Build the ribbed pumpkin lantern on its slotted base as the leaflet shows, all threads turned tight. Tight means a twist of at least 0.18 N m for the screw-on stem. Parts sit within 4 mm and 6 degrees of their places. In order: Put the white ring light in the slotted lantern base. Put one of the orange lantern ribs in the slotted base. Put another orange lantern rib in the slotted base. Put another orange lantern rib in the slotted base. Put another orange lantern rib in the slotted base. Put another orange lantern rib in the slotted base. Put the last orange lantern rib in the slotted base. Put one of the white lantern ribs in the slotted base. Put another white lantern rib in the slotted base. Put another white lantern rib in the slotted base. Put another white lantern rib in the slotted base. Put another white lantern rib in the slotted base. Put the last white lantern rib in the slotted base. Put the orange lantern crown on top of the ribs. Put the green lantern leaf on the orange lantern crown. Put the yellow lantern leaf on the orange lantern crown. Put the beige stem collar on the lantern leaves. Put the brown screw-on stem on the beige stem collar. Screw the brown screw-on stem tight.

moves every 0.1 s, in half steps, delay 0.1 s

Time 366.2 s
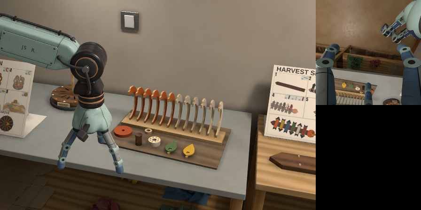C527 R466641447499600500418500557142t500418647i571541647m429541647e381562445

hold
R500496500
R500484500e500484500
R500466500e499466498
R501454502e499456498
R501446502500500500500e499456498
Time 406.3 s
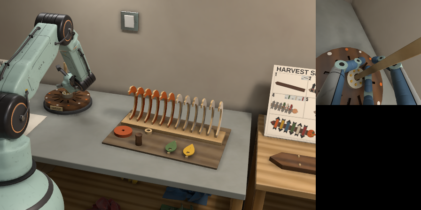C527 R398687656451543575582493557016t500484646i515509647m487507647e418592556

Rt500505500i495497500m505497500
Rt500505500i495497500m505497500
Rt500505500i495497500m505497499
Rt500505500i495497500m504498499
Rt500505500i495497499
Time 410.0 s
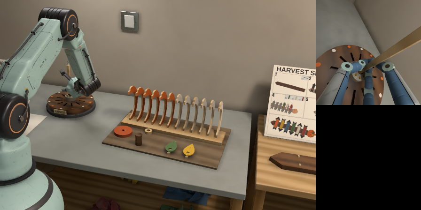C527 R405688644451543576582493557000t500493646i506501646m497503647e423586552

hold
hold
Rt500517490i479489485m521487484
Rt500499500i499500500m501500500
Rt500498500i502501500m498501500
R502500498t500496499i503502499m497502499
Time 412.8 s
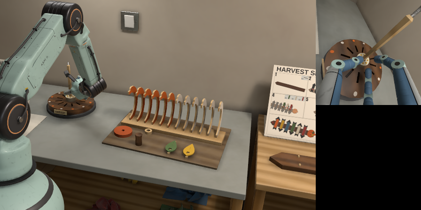C527 R413684634451545575581490558028t500480646i520512647m481511647e428580547

R537464489500482465500t500501500i498499500m501499499
R544464486498476458500t500507497i492495495m510494495
R548468485498472456500t500501500i499499500m502499500
R550470485498470456500t500507497i490494495m510495495
R552470486498466454500t500512494i484491491m515492491
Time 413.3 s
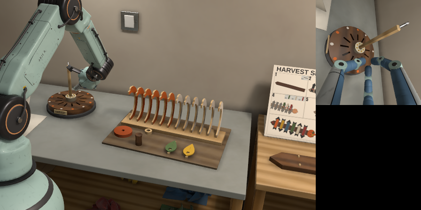C527 R423675630455562565559466573015t500484645i514508645m488507645e429570540

R550472485496464456500t500498501i502502501m497502501
R548474485495464460500t500493504i508505505m491505505
R550474485493462461500
R550476485493460463500
R548476485491460465500
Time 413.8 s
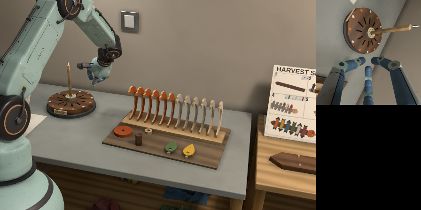C527 R438668626463580547514454588017t500483647i515508646m486508646e430564534

R548476485491458465500
R548476485490456467500
R550476485488456470500
R552476484489454474500
R550478485487452476500
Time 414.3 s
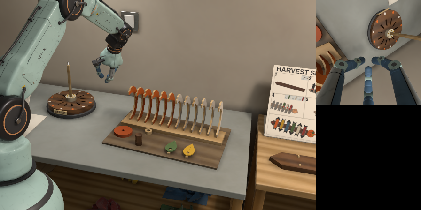C527 R451661621474593527465465587019t500482647i515509647m485508646e432565534

R550478485485452476500
R548478485484452479500
R548480485484452481500
R548482487485452483500
R546486487483452487500
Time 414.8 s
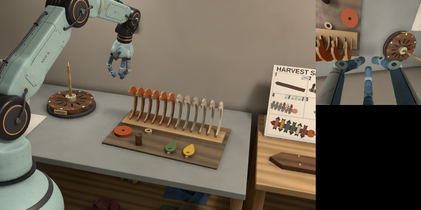C527 R466655616485599504424486564019t500482647i515509647m485509646e435571538

R543492488482454489500
R537500489484462491500
R529508491487472494500
R517518493491482498500
R510524498496490499500
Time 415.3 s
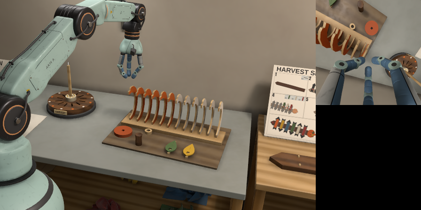C527 R476655613494599487406499535019t500482647i515509647m485509646e439582544

R504518499
R500510500
R500504500
R500504500
hold
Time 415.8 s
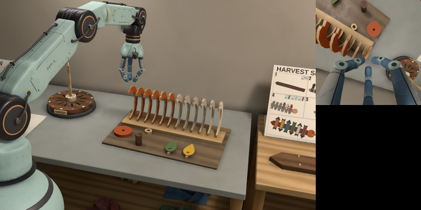C527 R476658612495599486405500532019t500482647i515509647m485509646e439585545

R500502500
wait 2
R500514502
R500526502498500500500
R500532502
R502530502
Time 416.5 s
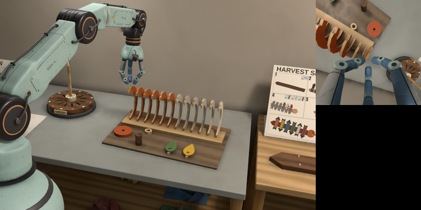C527 R477662612495599485405500532019t500482647i515509647m485509646e439586546

R502526500
R500520500
hold
R500504500
R500500500
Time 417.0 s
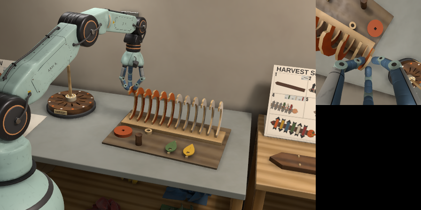C527 R477668613495599485405500532019t500482647i515509647m485509646e440589547

hold
Rt500506500i496497500m504498500
hold
R500502500t500506500i495497500m504498500
Rt500502500i495497500m504497500
Rt500500499i495497499m500499500
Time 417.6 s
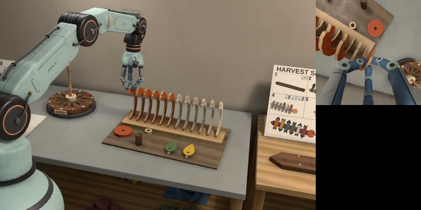C527 R477668613495599485405500532011t500487647i512507647m488507647e440588547

Ri494496499
R500500500i494496499
R500490500t500502499i499498499m502499499
R500480500t500515493i486491489m517491490
R500470500t500526484i474483476m529483477
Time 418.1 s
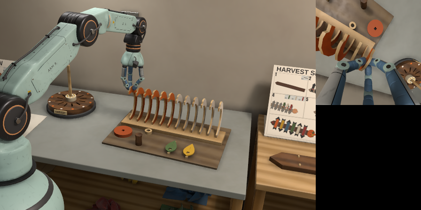C527 R477667613495599485405500532008t500486647i507505647m489506647e440588546

R500468500t500532477i467479465m533480468
R500480500t500530478i469479467
Ri468480467
hold
Rt500529480
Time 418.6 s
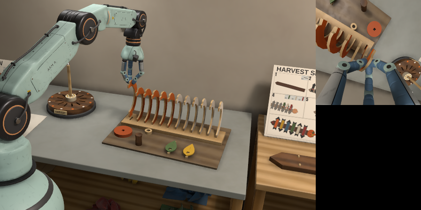C527 R477661613495599485405500532000t500489645i504505645m495505644e440587546

R500498500
R494486503500504498500
R485474507502512498500
R461470517502528498500
R438474528504546497500
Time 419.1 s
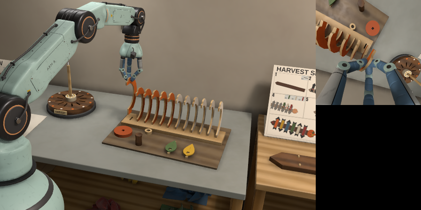C527 R474658614495599486408501539000t500489645i504505645m494505644e439585546

R421482535503558495500
R410486541503566495500
R408490541504568497500
R410492541504568497500
R408492541502570500500
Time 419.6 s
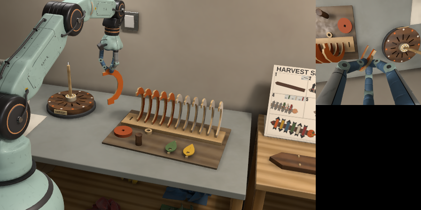C527 R452653624493599492444502583000t500489645i504505645m494505644e429581547

R406494542502570500500
R410498541502568502500
R412500541502566502500
R427504534502558502500
R440510527502546502500
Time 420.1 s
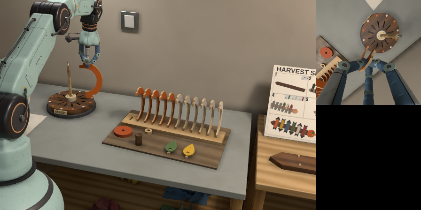C527 R427653636491600499503501600000t500489645i504505645m494505644e417581551

R462516517500530502500
R483520509500514502500
R494516503
R498510500502502502500
R500506500
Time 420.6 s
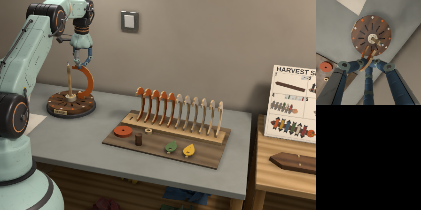C527 R420657639490600502522501597000t500489645i504505645m494505644e413584553

R502504500500500500500
R500504500
hold
R500502500
hold
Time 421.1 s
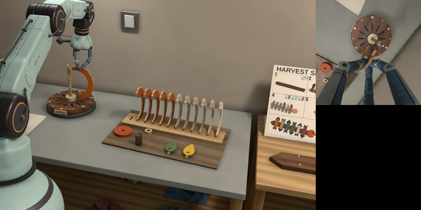C527 R420658639490599502523501597000t500489645i504505645m494505644e413583553

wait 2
R502502502500498500500
R504504501
R504506499
R502506500
hold
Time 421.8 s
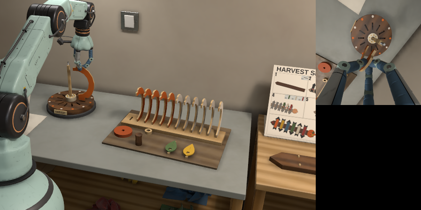C527 R421659639490599502522501598000t500489645i504505645m494505644e414584553

hold
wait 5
R500500498
hold
hold
R500500500500502500500
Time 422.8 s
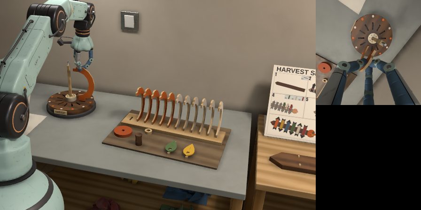C527 R421659639490599502522501598000t500489645i504505645m494505644e414584553

hold
R500498498500502500500
hold
R500500500
hold
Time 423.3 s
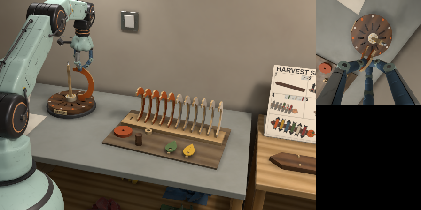C527 R421659639490599502523500597000t500489645i504505645m494505644e414583553

hold
hold
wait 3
R500500502
hold
hold
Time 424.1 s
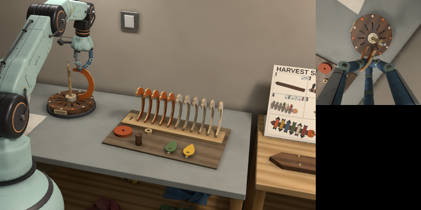C527 R421659639490599502523501597000t500489645i504505645m494505644e414584553

R500500500500498500500
hold
R500500500500498500500
R500498500500496500500
hold
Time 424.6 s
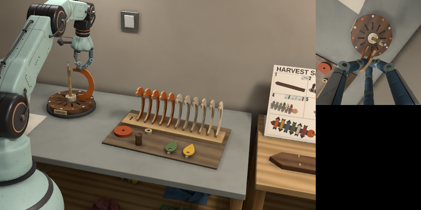C527 R421659639490599502522501598000t500489645i504505645m494505644e414584553

hold
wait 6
R500500500500502500500
hold
R500500500500502500500
R500500500500502500500
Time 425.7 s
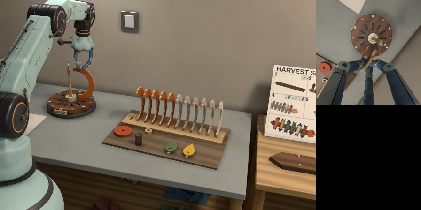C527 R421659639490599502522501598000t500489645i504505645m494505644e414584553

hold
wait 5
R500508500
R500516500
R500516500
R500512500
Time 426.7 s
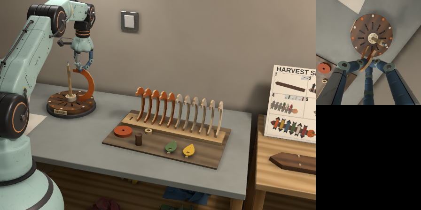C527 R421661639490599502522501597000t500489645i504505645m494505644e414584553

R502510500500500502500
R506508499501500504500
R508508499501500504500
R506508499
R502504500500500502500
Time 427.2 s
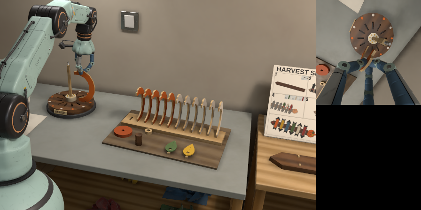C527 R422664639488599502522501597000t500489645i504505645m494505644e415585553

R500502500
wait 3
Rt500516491i482488486m517489487
Rt500499500i499500500m501500500
Rt500498500i502501500m498501500
Rt500496500i503502500m497502500
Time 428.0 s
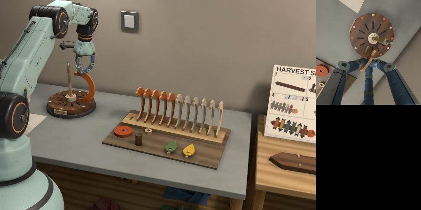C527 R422664639487599502522501597003t500487646i505506646m493506645e415585553

R500502500t500494500i508504500m494503500
Rt500493500i508503500m493503501
Rt500497501i508502501m494502502
Ri505501501m496501501
Rt500501500m497501501
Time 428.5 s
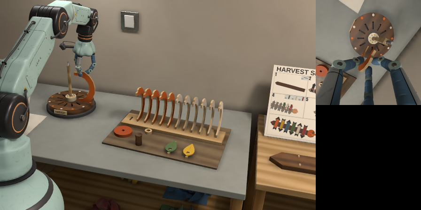C527 R422664639487599502522501597020t500480647i514509646m486509646e415585553

hold
hold
R500486500
R500470500
R502460498500502500500
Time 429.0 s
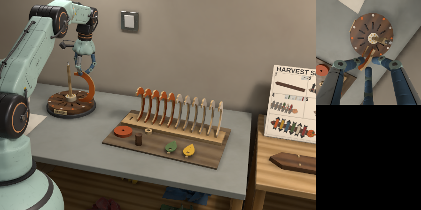C527 R422662639487599502522501597022t500481646i516509646m484510646e415585553

R508460497500506500500
R524464489498516498500
R545470479496532499500
R567480467493550497500
R588484459491566498500
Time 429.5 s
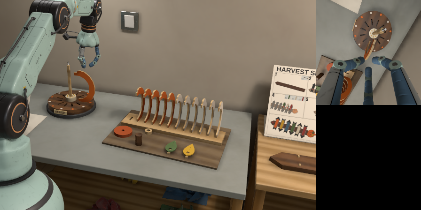C527 R429653636488599503540502592022t500481646i516509646m484510646e417580550

R596492456491570498500
R599496453491572496500
R597496453493572495500
R596498456493572495500
R599498455495574495500
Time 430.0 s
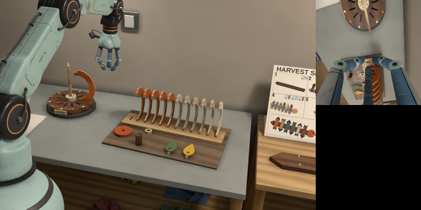C527 R455651623493600501589505546022t500481646i516509646m484510646e427573543

R598502455495572495500
R596504456497572494500
R588510459497566494500
R573516466497554494500
R556526473497542496500
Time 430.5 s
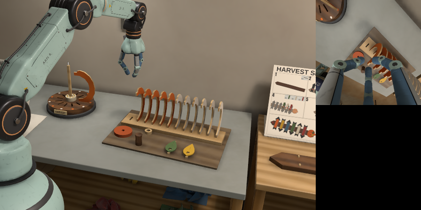C527 R481652611498600500599502483022t500481646i516509646m484510646e437572538

R532530486500524498500
R513528495500510498500
R502520500
R498510500
R498504500
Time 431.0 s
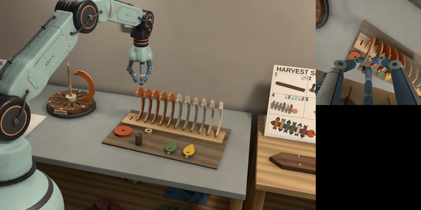C527 R487659609500600500595500467022t500481646i516509646m484510646e441575537

R500504500
hold
hold
hold
hold
R500512498t500502499i497498499m503498499
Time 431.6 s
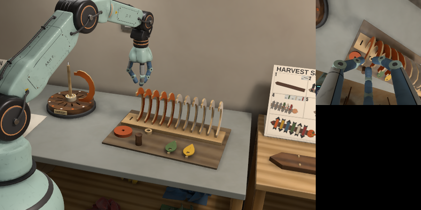C527 R487660609500600500595500468022t500481646i516509646m484510646e441575538

R502524498t500508497i490494495m510494495
R502530498t500503499i496497498m504497498
R502530500t500508497i490494495m510494495
R500526500t500496502i505503503m495503503
R500520500
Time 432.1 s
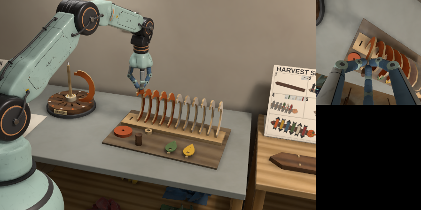C527 R487666608500600500595500468005t500488644i508505643m492505643e442577538

Ri509504504m491504504
R500504500t500498501i504502502m496502502
Rm499500501
hold
Rt500505500i495497500m505497500
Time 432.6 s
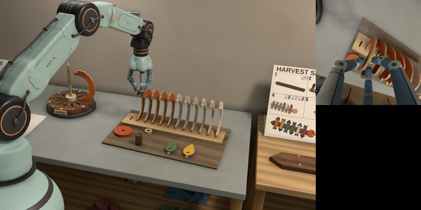C527 R487668608500600500595500468020t500482647i516509647m484509647e442577539

hold
R500502500t500505500i495497500m505497500
Rt500505500i495497499m505497499
Rt500500499i499499499m506497499
Rt500499499m506496499
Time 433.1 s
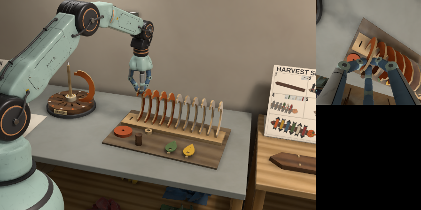C527 R487668608500600500595500468008t500487647i510506647m490506647e442577539

R500500500
R500490500t500507497i493496496m506495496
R500480500t500520490i478488486m519488485
R500470500t500530481i468482472m529482471
R500468500498500500500t500531478i467480468m532480466
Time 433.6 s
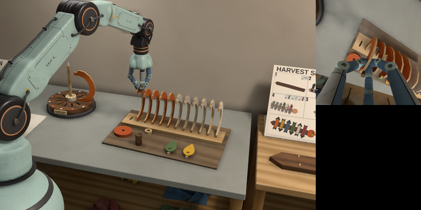C527 R487665608500600500595500468001t500488646i506505645m495504646e442577538

R500480500t500530479m533480466
hold
R500498500t500529480
hold
hold
hold
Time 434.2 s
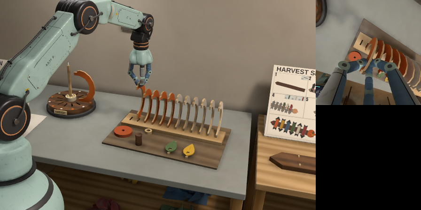C527 R487662608500600499595500468000t500489646i505505644m496504645e442576538

R492488501500492500500
R479474506500482500500
R457472510500466500500
R435478512498448502500
R422484517498434502500
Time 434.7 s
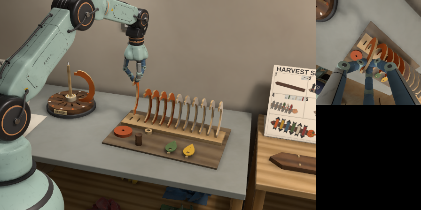C527 R480657610500600499599500486000t500489646i505505644m496504645e439573537

R416488518498428502500
R414490520500428502500
R412494520500428502500
R414494520500428502500
R412494520499426504500
